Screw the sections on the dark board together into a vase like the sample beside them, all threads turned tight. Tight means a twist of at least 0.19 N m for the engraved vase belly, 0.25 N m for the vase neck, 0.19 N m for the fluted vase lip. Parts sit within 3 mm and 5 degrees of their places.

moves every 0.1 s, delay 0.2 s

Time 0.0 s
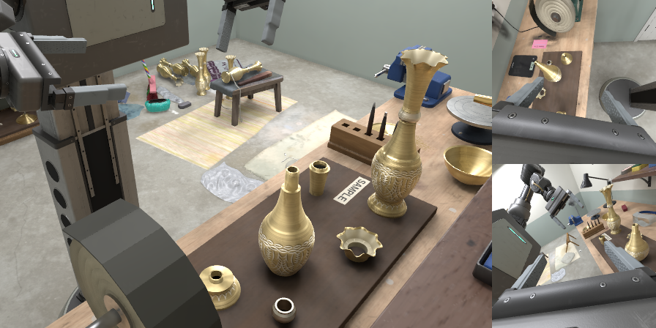C533 R452559400572521566561525425110e344574353 L500565439480577439435536567110e556496525

hold
B500500494
B500500480
R499500500 B500500462
B500500448
L497500498 B500500441
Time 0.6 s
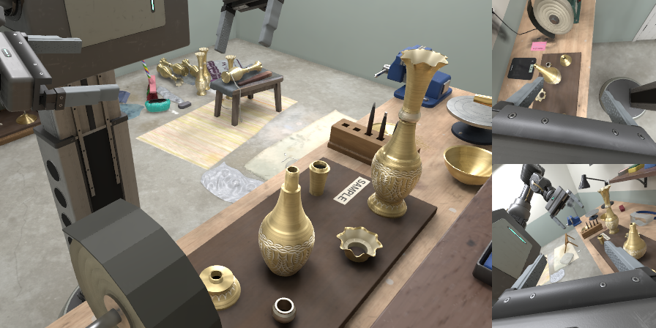C533 R449559399575522563558525422110e341574355 L499565437478577440437536569110e557496522

R498500499 B500500441
B500500448
B500500462
B500500479
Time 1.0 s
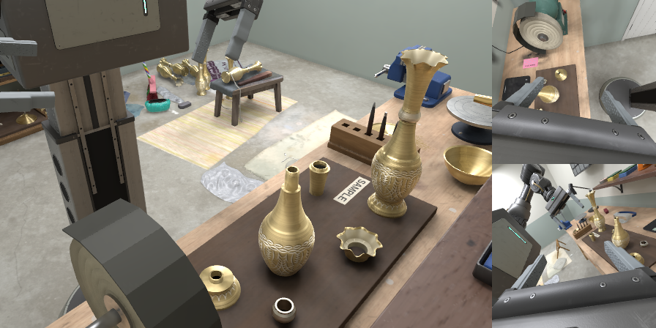C533 R429559394585521548542525413110e314574373 L486565421467577446452536580110e560496492

hold
R503500501 L503500501
hold
hold
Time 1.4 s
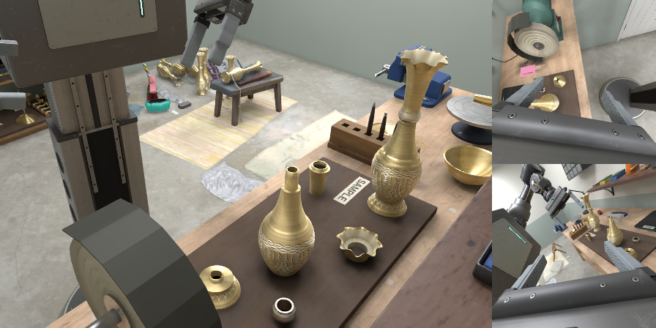C533 R426559394587521544539525411110e310574377 L483565419465577447455536582110e560496487

R499500500
hold
hold
hold
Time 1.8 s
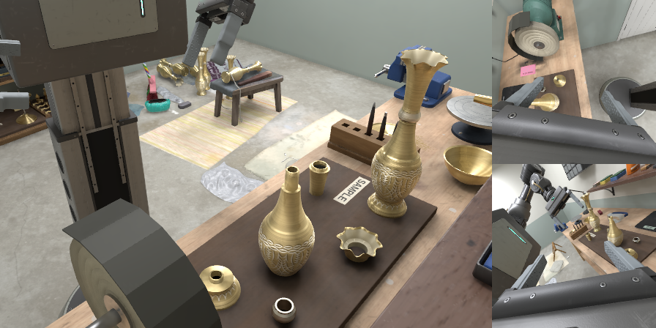C533 R427559394587521544539525411110e310574377 L484565419465577447455536582110e560496487

R505505500498501500500 L503501498502497501500
R510511498497502499500 L506503495505492502500
R518521496494504498500 L511506489510485504500
R525529494491507497500 L517508484513478506500
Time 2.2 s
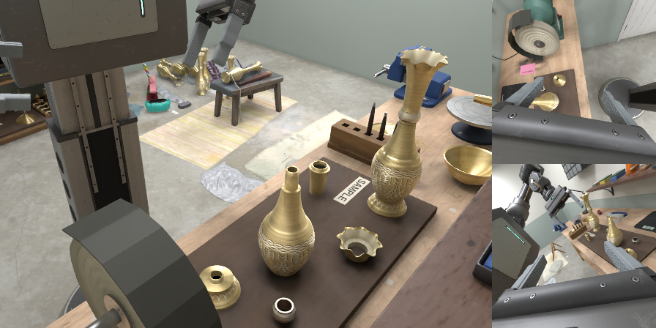C533 R428560394587522543538524411110e311574377 L484565419466578447452534581110e560496487

R532538493488508496500 L522510479517470508500
R537542493487509495500 L526512476519464508500e486491478
R540545494486510496500 L527514475520461508500e483492473
R539545496487511498500 L527513476519460508479e484495473
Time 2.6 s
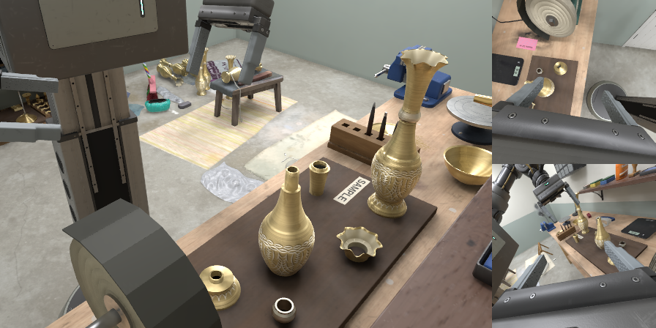C533 R439573391592523532531509405110e319585376 L492569412475585454424513564110e557495482

R539545498488512499500 L526513478518459508500e484499472
R540546500489512501500 L526512479517458507460
R540544503490513502500 L525511480516457506464
R540544504491514503500 L524509481515456505460
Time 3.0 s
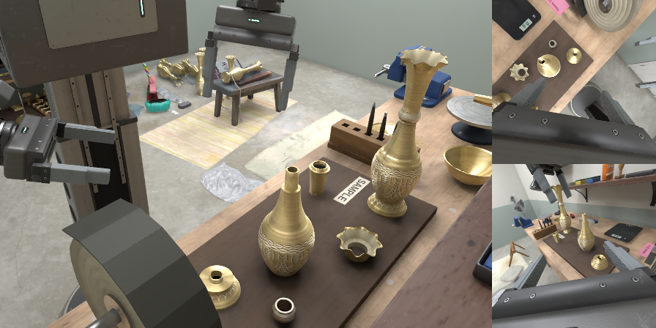C533 R455591389596524514516492402110e334605382 L502574402488594469401491513097e550493471

R539545503494515504500 L522508483514456504472
R536544499497517506500 L520507484513457503500
R527540490503519508500 L519507485512458501500
R517535481510521508500 L518508487510461500500e480506475
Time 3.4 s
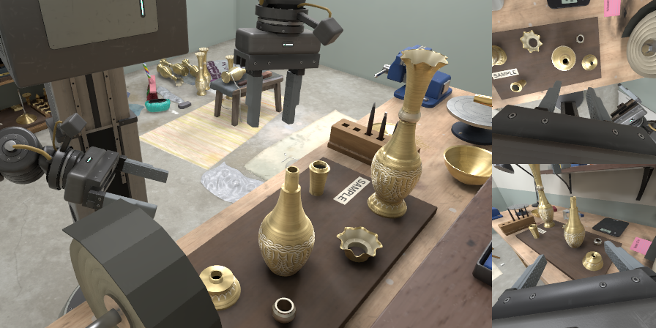C533 R471610390596529493498481402110e352624401 L512578394495599485414488451048e544495460

R509530472514521507500 L515511489508467499500e480503479
R504526468516520506500 L511515491506474499500e484505482
R506520474511514504500 L506516494504485499500
R510516485505507502500 L503516498
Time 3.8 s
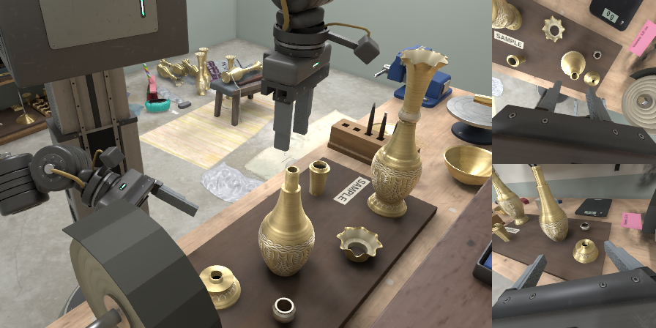C533 R478623382587541473473494404110e366633419 L519582388499600498450498413048e536498450

R510511494 L501512500500499500500
R507506498 L501508501
R503502499 L500503501
hold
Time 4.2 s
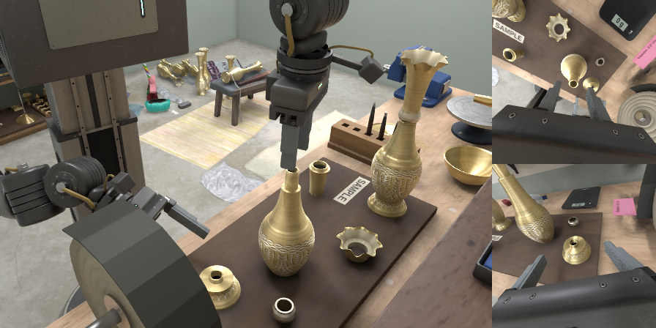C533 R482630376583546468464500407110e372634423 L520588387500600500459500409048e534502446

hold
hold
hold
R506506498 L500506500
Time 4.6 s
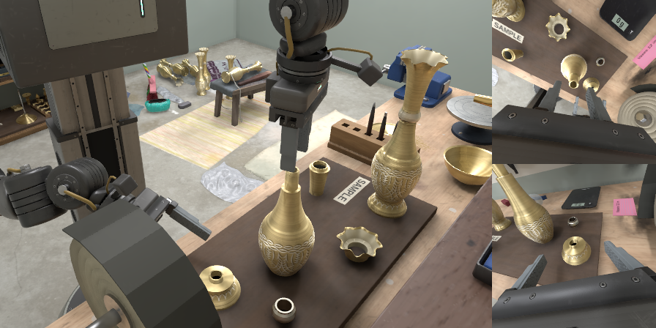C533 R482630376583545468464500407110e373634423 L520588387500600500458500409048e535502446

R512513496 L499513500
R518518494e507498495 L499519500
R520520493e503496483 L500521500
R518518493e501495478 L500519500
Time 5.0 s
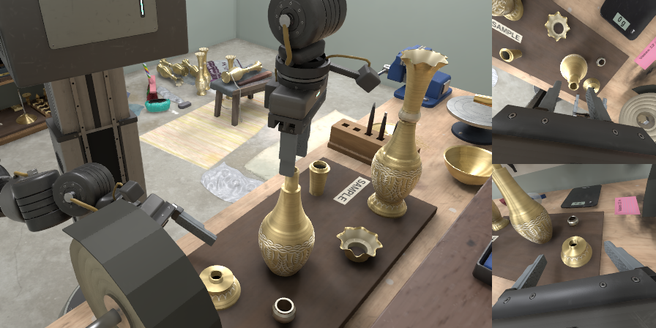C533 R485633375583545468464500407110e374634423 L519592387500600500458500409048e535504445

R514514494e502495480 L499516500
R509509496e501496484 L499510500
R505506498e500497489 L500506501
R502503500e499498494
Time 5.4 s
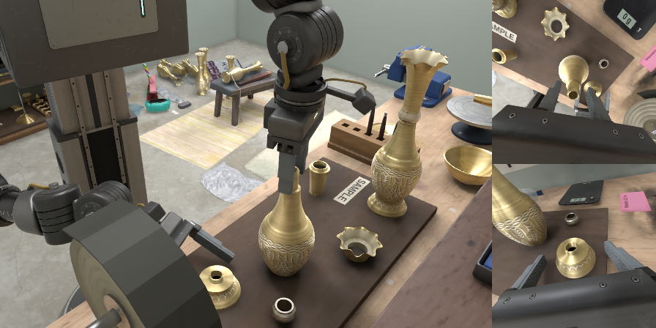C533 R492640372583545468464500407110e375632416 L519599387500600500458500409048e536508444

L500501500
hold
R500499500500500500460 L500500500500500500460
R500499500500500500460 L500499500500500500460
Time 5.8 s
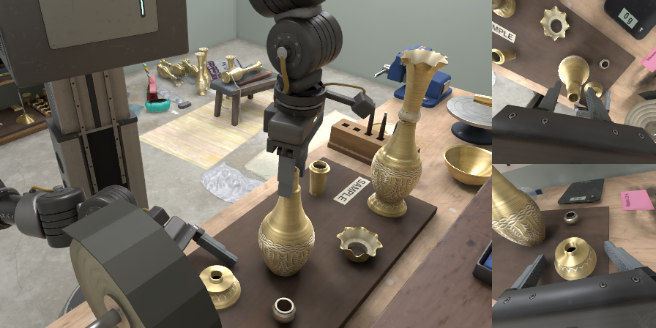C533 R493641372583545468464500407110e375631413 L519600387500600500458500409048e536509444

R500499500500500500460 L500499500500500500460
R500500500500500500460
R500500500500500500460 L500500500500500500466
R500500500500500500490
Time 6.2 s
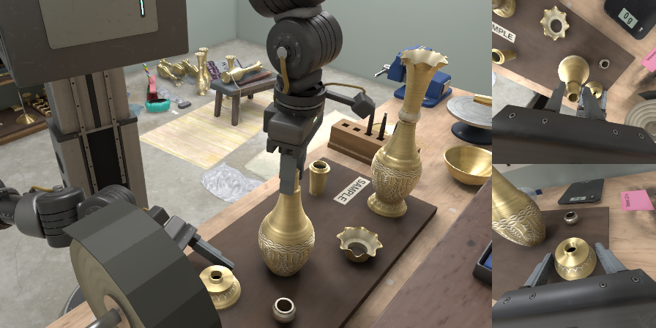C533 R493641372583545468464500407077e375631413 L519600387500600500458500409027e536509443

R500500500500500500490
R500500500500500500490
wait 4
L500493500
L499485500500498500500
L497479497500487500500
L494478495500474500500
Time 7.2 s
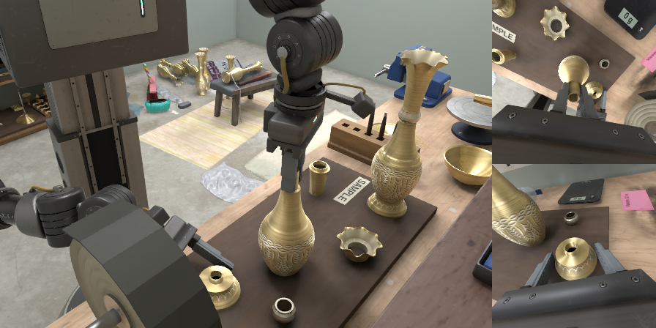C533 R493641371583545468464500407076e375631413 L519600387500600500458500409020e536509444

L490484491500461500500e489494494
L488492489500451500500e487496492
L487496489500446499500e485496491
L487495490500445499500e487498492
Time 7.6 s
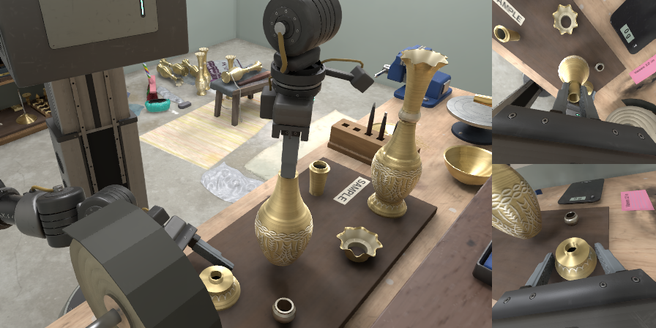C533 R493641371583545468464500407076e375631413 L517592385500600500499500400020e532506442

L485492491500444500500e486496492
L483491491500444500500e485495493
L479489490500444500500e481493492
L476488489500444500500e478493491
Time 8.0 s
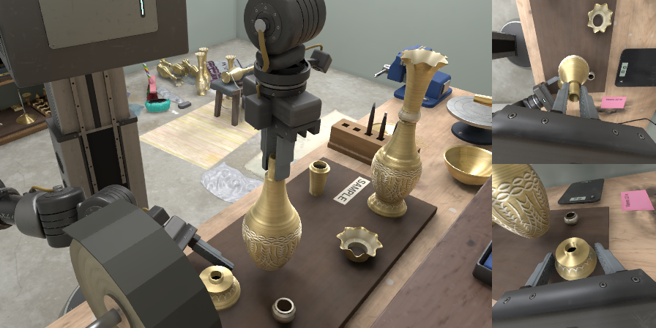C533 R493641371583545468464500407076e375631413 L512590381500600500563500422020e528505439

L472487487500444500500e475493490
L470488487500446500500e475497488
L471491488499451500500e477500488
L475496490499458500500e480500491
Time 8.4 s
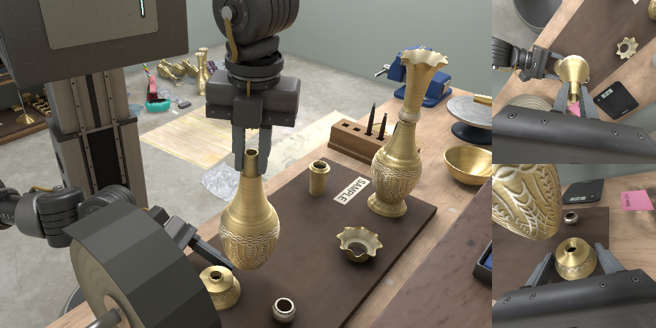C533 R493641371583545468464500407076e375632413 L502586377500600500599500489020e519502436

L484505493500471500500e486505492
L491511497500484500500e494509493
L497512499500493500500e500509496
L500508500
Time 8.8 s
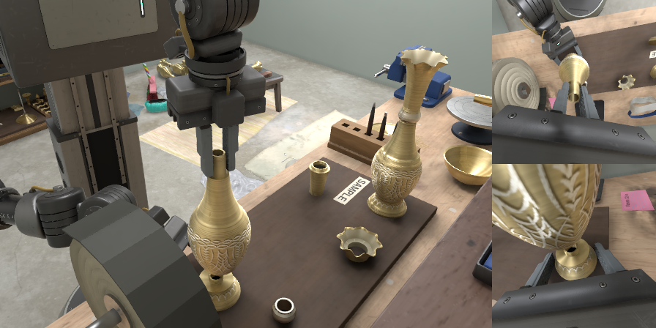C533 R493641371583545468464500407076e375631413 L492584373500600500589500546020e511503432

hold
hold
hold
L499500500
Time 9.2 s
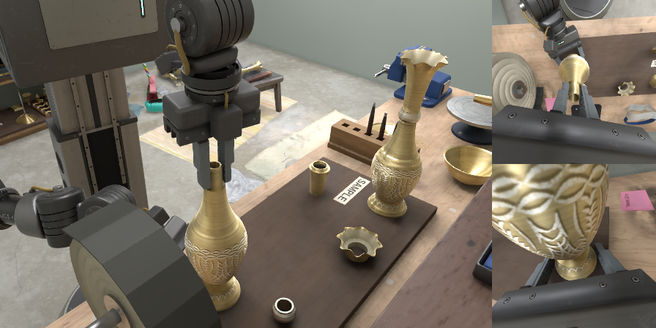C533 R493641371583545468464500407076e375632413 L491588372500600500586500552020e511506431

L498501500
L498504500
L499505500
L500505500
